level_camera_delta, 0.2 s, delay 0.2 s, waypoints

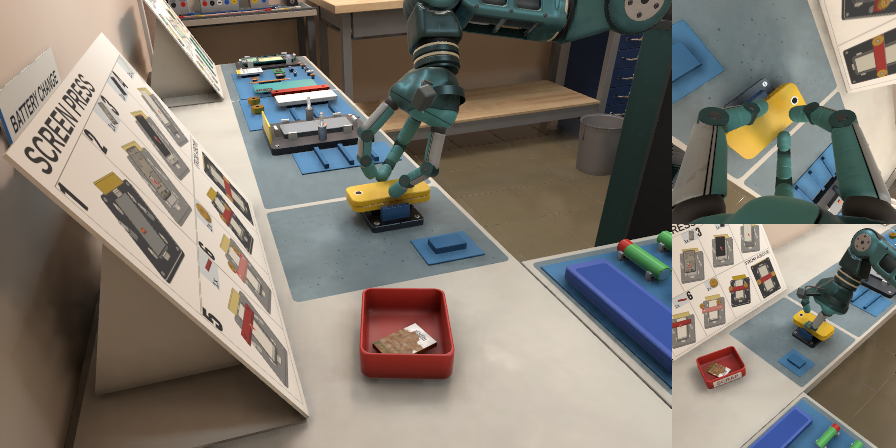R 49 302 663, -51 85 -15, -63 -25 73, 35, tips 0 -30 153, 14 8 148, -27 16 152. Camera 364, -2 49 87, 100 5 0

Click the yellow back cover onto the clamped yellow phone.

R500516500500500499483t500514495i496498498m519489492
